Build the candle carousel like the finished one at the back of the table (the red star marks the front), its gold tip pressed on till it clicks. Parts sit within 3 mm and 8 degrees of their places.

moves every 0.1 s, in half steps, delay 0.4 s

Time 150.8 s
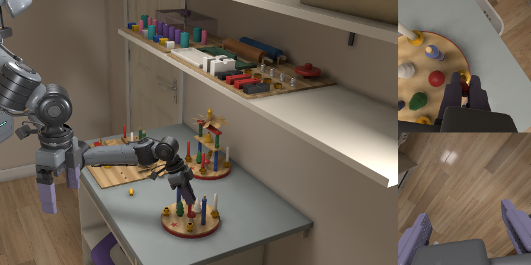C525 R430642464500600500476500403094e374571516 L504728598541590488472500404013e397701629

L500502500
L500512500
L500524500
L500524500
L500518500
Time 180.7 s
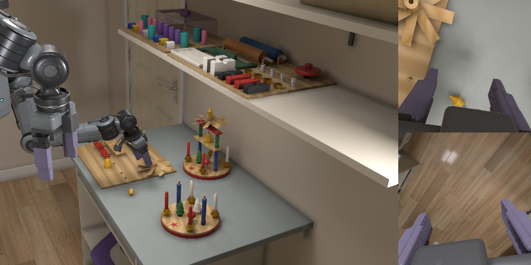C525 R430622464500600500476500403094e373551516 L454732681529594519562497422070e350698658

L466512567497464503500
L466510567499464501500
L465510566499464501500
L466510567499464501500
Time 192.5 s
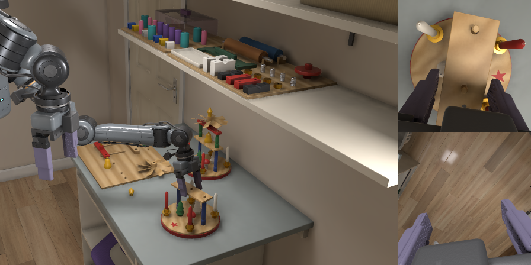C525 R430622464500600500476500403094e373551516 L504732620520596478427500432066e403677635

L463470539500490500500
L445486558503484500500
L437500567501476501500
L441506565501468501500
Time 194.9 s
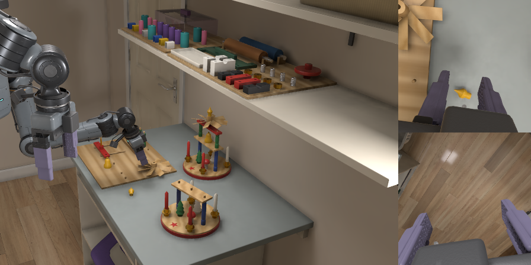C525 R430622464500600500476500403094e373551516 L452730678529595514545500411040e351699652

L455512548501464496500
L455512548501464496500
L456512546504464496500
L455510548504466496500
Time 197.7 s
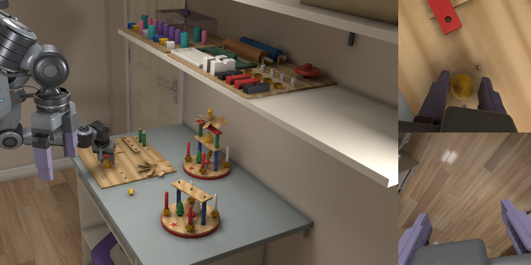C525 R430622464500600500476500403094e373551516 L408756723506590543599500485040e326695660

hold
hold
hold
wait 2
L500500500500500500495
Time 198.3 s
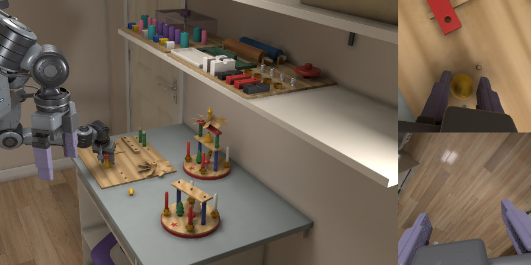C525 R430622464500600500476500403094e373551516 L408755723506590543599500485029e326695660

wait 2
L500482500
L501462499
L511450488501502499500
L528446474500506497500
L548450452498512496500
L566454436497518494500
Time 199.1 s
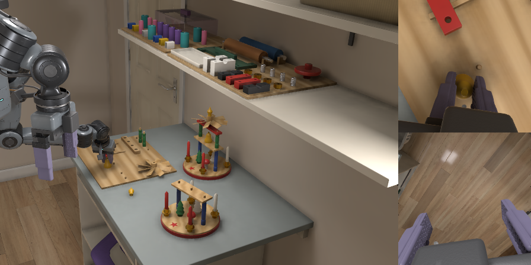C525 R430622464500600500476500403094e373551516 L408754723507590543599500485024e325695661

L572462427496526496500
L573468426497534497500
L573470426499538499500
L570474429497538500500
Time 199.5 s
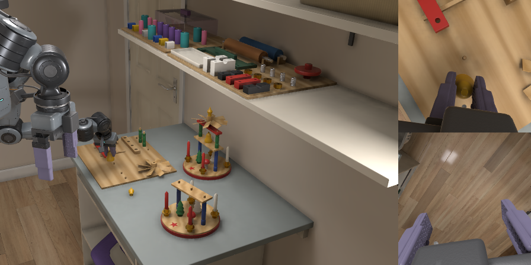C525 R430622464500600500476500403094e373551516 L414743717511590542598498480024e324693668

L569476430497538500500
L567476429499538499500
L567476429500538500500
L567476429500538500500
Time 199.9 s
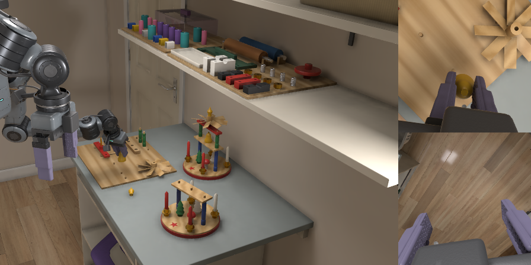C525 R430622464500600500476500403094e373551516 L430735701522590537590495457024e330693671

L567476429500536500500
L566476427500536500500
L567476429500538500500
L567476429500538500500
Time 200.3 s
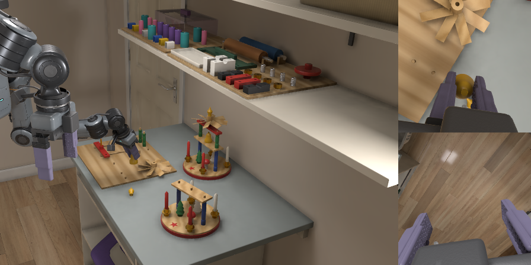C525 R430622464500600500476500403094e373551516 L443730687531591529576495436024e340696668

L567476426501538501500
L567474426503538500500
L567474429503538500500
L566476427503536500500
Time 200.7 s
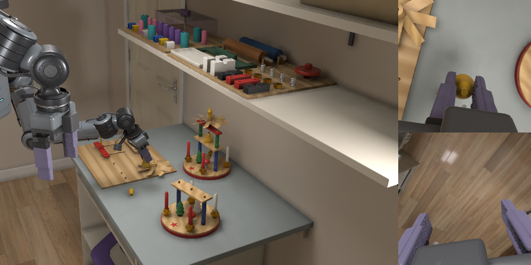C525 R430622464500600500476500403094e373551516 L459725671537591520555496417024e353697661

L567478426504536498500
L567480426504536498500
L571482424503534500500
L574486422501530499500
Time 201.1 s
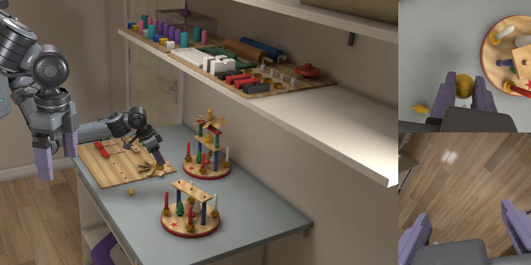C525 R430622464500600500476500403094e373551516 L476719653541591508525498403024e367696652

L567494426500522497500
L558504436499514499500
L543510452
L529512469497502500500
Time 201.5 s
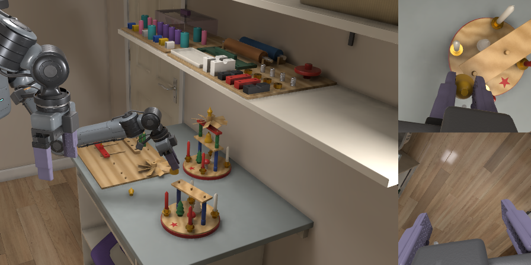C525 R430622464500600500476500403094e373551516 L491714636542591500498501400024e382692644

L512510487
L503504497500500500500
hold
hold
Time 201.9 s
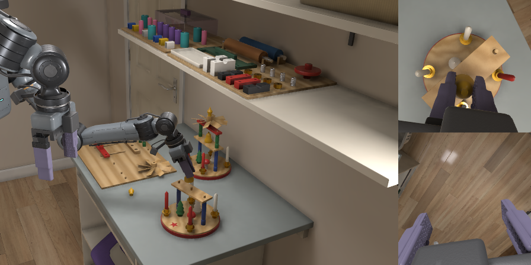C525 R431622464500600500476500403094e373551516 L504714622543590494486501401024e393685638

hold
hold
hold
L500500503
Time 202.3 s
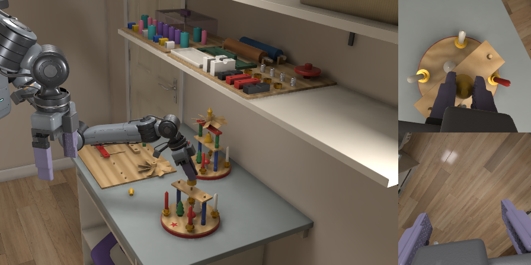C525 R430622464500600500476500403094e373551516 L506716620543590494485500401024e395684637

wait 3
L500512500
L500522500
L497522500
L500516500
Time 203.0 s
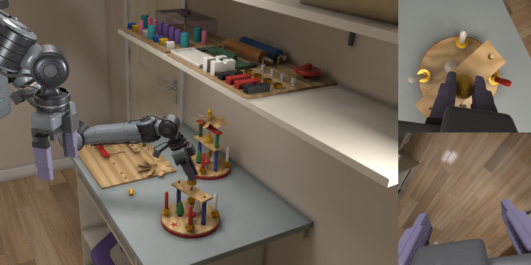C525 R430622464500600500476500403094e373551516 L506716621543590494485500401024e395684637

L500514500
L500512500
L500512500
L500512500
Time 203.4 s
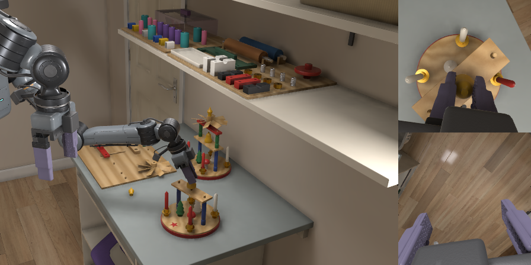C525 R430622464500600500476500403094e373551516 L506720621543590494485500401024e394685638

hold
hold
L500502500500500500512
hold
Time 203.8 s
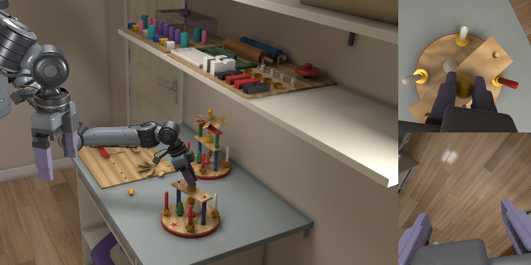C525 R430622464500600500476500403094e373551516 L506722621543590494485500401024e393685638

hold
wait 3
L500496500
L500478500
L500460500
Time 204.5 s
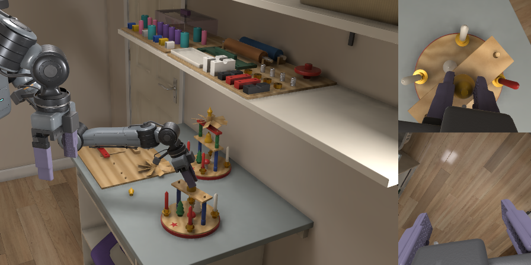C525 R430622464500600500476500403094e373551516 L506723621543590494485500401035e393685638

L499450507500500500497
L493450519
L483464547503498500500
L474480574504494498500
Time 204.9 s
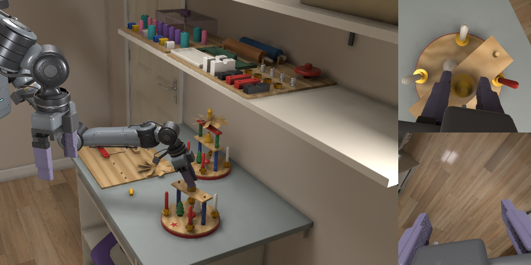C525 R430622464500600500476500403094e373551516 L505721621543590494485500401036e393685638

L467496593503490500500
L463504600503486500500
L463510603503482500500
L463514603500480500500
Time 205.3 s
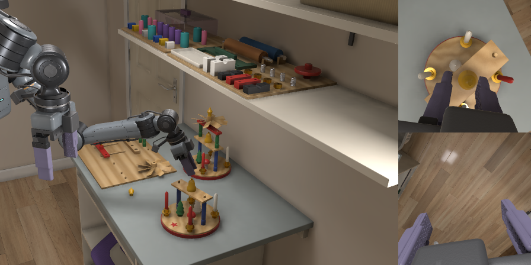C525 R431622464500600500476500403094e373551516 L504711626543590495486501401033e393685639

L463514603499478501500
L463516603499476501500
L463516603500474500500
L463516603500474500500
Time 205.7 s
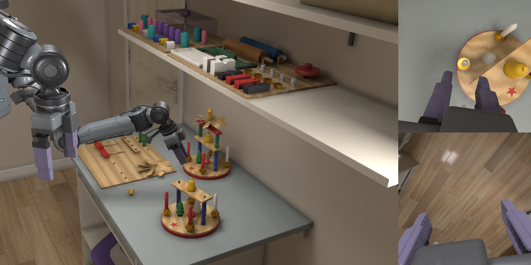C525 R430622464500600500476500403094e373551516 L496711648544590501496503400033e386690645

L463516603499476499500
L463516603499476499500
L462516601500476500500
L462514601500476500500
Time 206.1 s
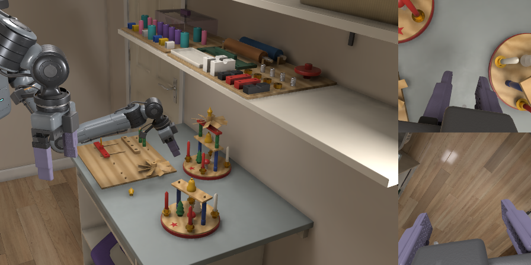C525 R430622464500600500476500403094e373551516 L489714668543590507512502401033e379693650

L463516603500474500500
L463516603500474500500
L462514601500476500500
L462514601500476500500
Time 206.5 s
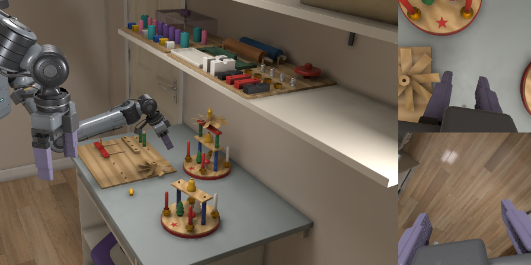C525 R430622464500600500476500403094e373551516 L480718691541590514530500405033e375694654

L462516601499476499500
L462516601499476499500
L462516601500476500500
L460514603500476500500
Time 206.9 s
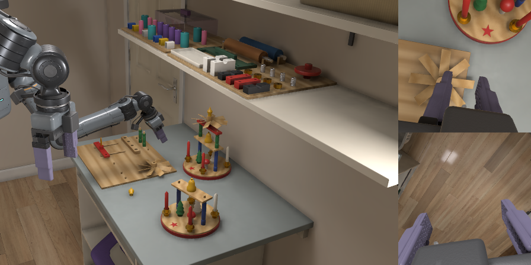C525 R430622464500600500476500403094e373551516 L471722716538590521550500413033e374693660

L462516601499476499500
L463518600499478499500
L463520600501480499500
L462522599503484500500
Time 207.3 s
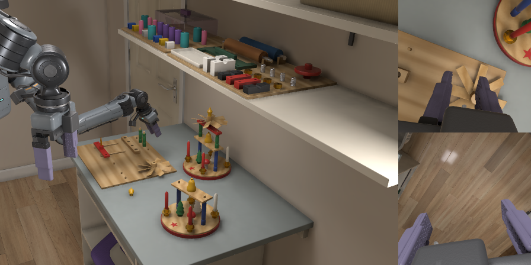C525 R430622464500600500476500403094e373551516 L463725736534590526563499423033e375691666

L464526590503490503500
L471526577503494503500
L479522557501496501500
L485518536501498501500
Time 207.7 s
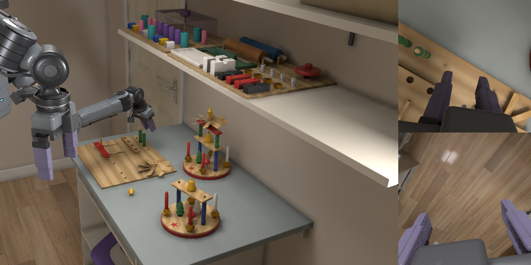C525 R430622464500600500476500403094e373551516 L454730762530590532577497436033e378686676

L493510516
hold
L500500500
hold
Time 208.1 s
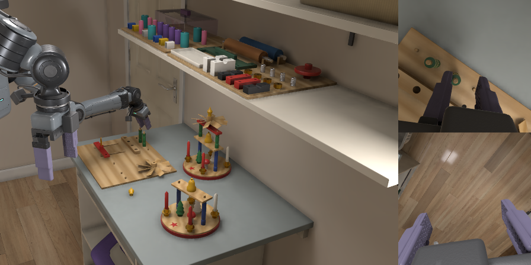C525 R430622464500600500476500403094e373551516 L447735779526590534581499441033e380680687

L500502500
L499520499
L500540497
L500550497
L501550499
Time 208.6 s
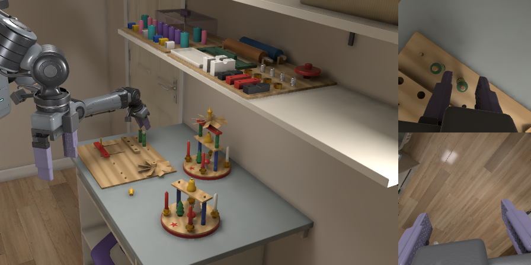C525 R430622464500600500476500403094e373551516 L446737781526590535581500441033e380679688

L500540500
L499528499
hold
L500504500
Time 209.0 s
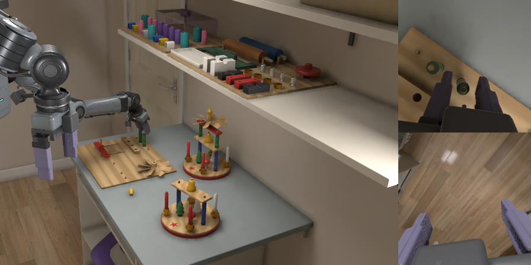C525 R430622464500600500476500403094e373551516 L446743781526590535581500441033e380678689

hold
L500500500500500500480
hold
hold
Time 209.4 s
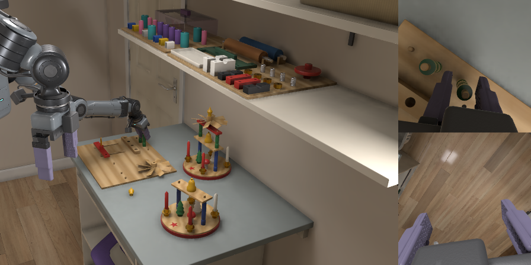C525 R430622464500600500476500403094e373551516 L446750781526590535581500441033e381677690

hold
hold
hold
hold
hold
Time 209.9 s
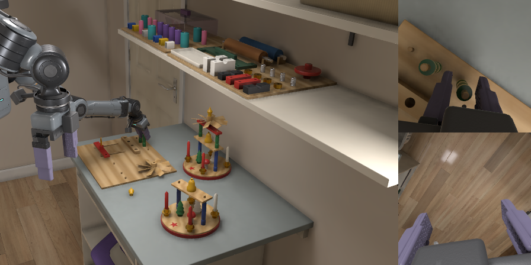C525 R430622464500600500476500403094e373551516 L446751781526590535581500441033e381677690

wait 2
L500482500
L501462499
L505446491
L511438477499502501500
L520438453499504499500
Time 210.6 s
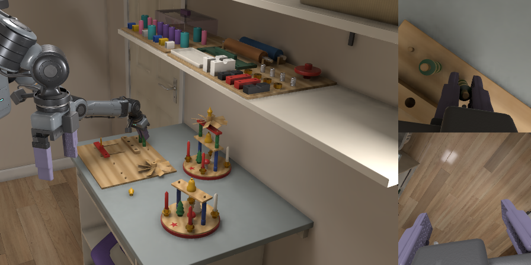C525 R430622464500600500476500403094e373551516 L446751781526590535581500441017e381677690

L529444431499508499500
L536456413499510499500
L540462408499514499500
L541470404499518499500
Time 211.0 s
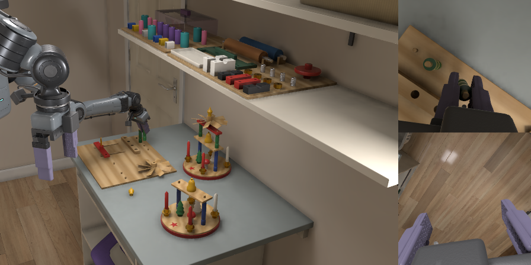C525 R430622464500600500476500403094e373551516 L447739778526590535580500440017e380680686

L543474403500520500500
L543476403500520503500
L543478403500522503500
L543478403500522500500
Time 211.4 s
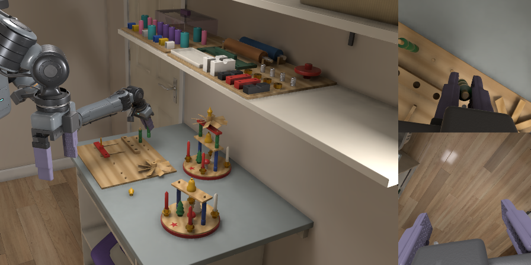C525 R430622464500600500476500403094e373551516 L453729763529590533577499436017e378687676

L541478401500522500500
L541478401500522500500
L541478401500522500500
L541478401500524500500
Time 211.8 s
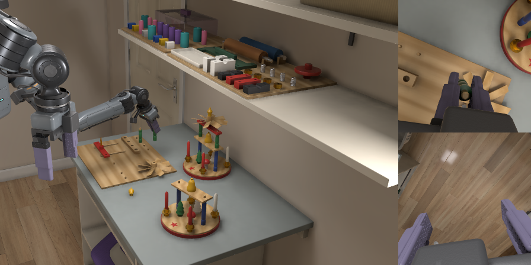C525 R430622464500600500476500403094e373551516 L464723739533590528564500423017e376690668

L543478403500524500500
L543478403500522500500
L541478401500522500500
L541478401500522500500
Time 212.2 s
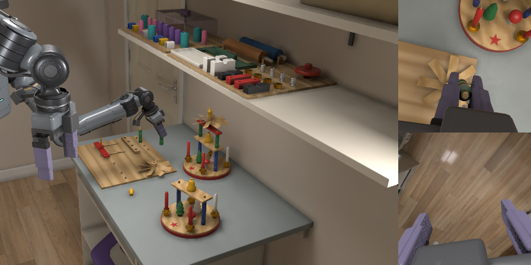C525 R430622464500600500476500403094e373551516 L473718717538590522551500414017e376692661

L541478401500522500500
L541478401500522500500
L541478401500522500500
L540478403500522500500
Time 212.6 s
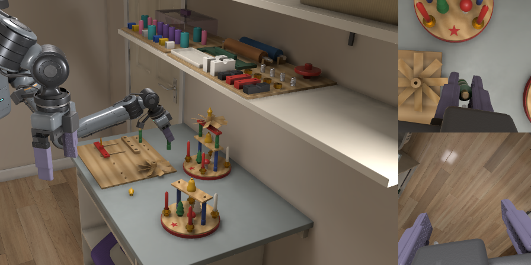C525 R430622464500600500476500403094e373551516 L482713695541590516535501406017e379692657

L540478403500522500500
L541478401500522500500
L541476401500522500500
L541478401500522500500
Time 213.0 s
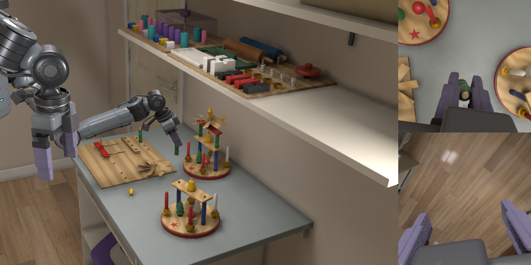C525 R430622464500600500476500403094e373551516 L490708675542590510520501402017e385690652

L538482401500522500500
L540490400500520500500
L541496401500518500500
L538506404499514499500
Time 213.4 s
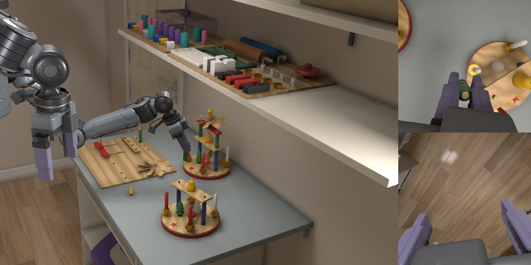C525 R430622464500600500476500403094e373551516 L499703653543590503504502400017e392686647

L536518410499510499500
L530532424497508500500
L525540438497506500500
L516538460
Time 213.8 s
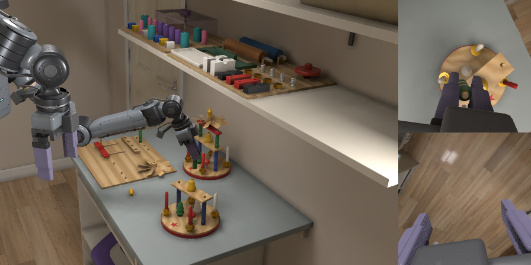C525 R430622464500600500476500403094e373551516 L510700628543590496486502401017e401680639

L509530476497500500500
L504518487
hold
hold
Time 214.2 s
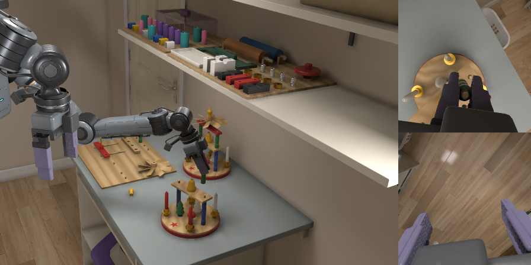C525 R431622464500600500476500403094e374551516 L516705613542590492480501402017e406674633

hold
L500512503
L501522501501502499500
L500522500
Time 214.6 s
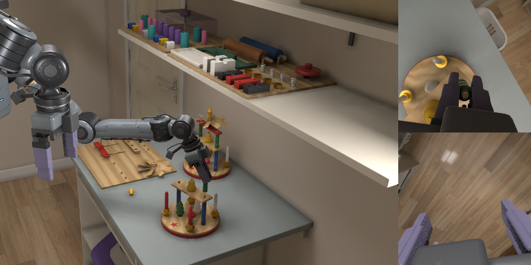C525 R430622464500600500476500403094e373551516 L518711607542590491479500402017e407673632

L500516500
L500514500
L500514500
L500514500
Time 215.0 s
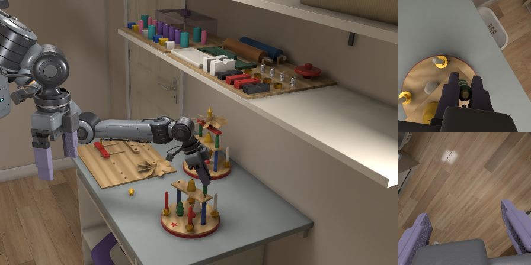C525 R430622464500600500476500403094e373551516 L518714608543590491479500402017e407673632

L500512500
hold
hold
hold
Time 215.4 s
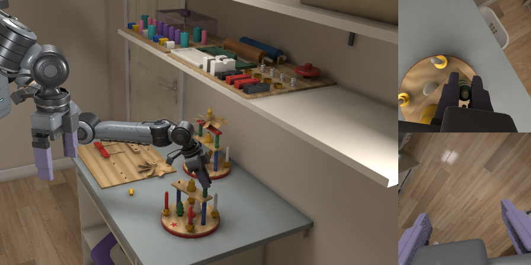C525 R430622464500600500476500403094e373551516 L518717608543590491479500402017e406674632

L500504500500500500513
hold
hold
L497504500
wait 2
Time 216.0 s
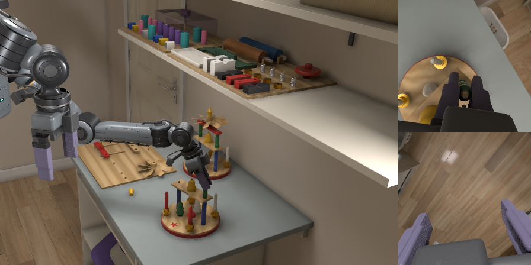C525 R431622464500600500476500403094e373551516 L518718608543590491479500402017e406674632

L500486500
L500468500
L501450501
L501436501
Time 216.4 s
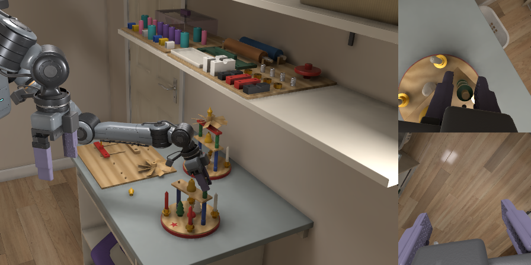C525 R430622464500600500476500403094e373551516 L518718608543590491479500402030e406674632

L492440514501498501504
L478460537501496501500
L464484565501492501500
L451502583500488503500
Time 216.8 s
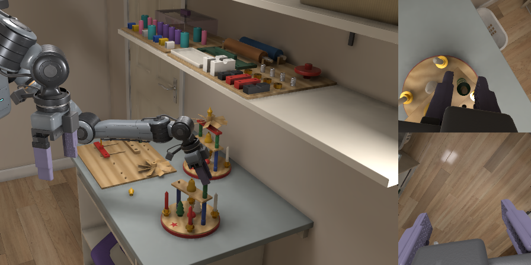C525 R430622464500600500476500403094e373551516 L518710608543590491479500402030e406673632

L447512593499484501500
L446518595499480501500
L446522595497478503500
L449524595497478503500
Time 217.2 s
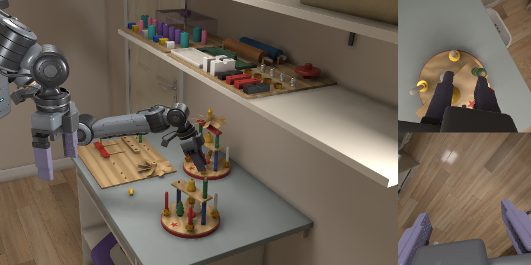C525 R430622464500600500476500403094e373551516 L512703618543590494483501401033e404677635

L447526593500478503500
L446526595500476503500
L447526593499476501500
L447526593499478501500
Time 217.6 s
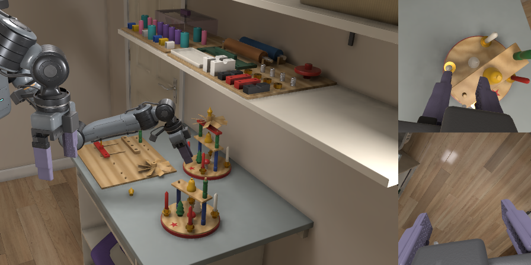C525 R430622464500600500476500403094e373551516 L500707639542591498498499400034e393686642

L447528593500478503500
L449530592500478503500
L450532588500482503500
L455534579501486501500
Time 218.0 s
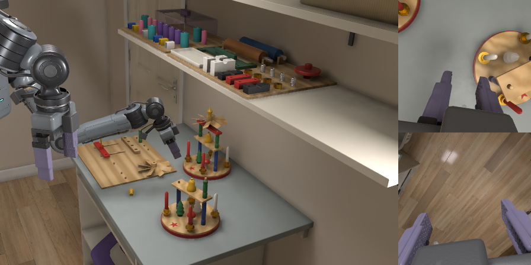C525 R430622464500600500476500403094e373551516 L490712658541591504514498401034e382692648

L465530563504492501500
L474524545504496501500
L485514524
L495506509
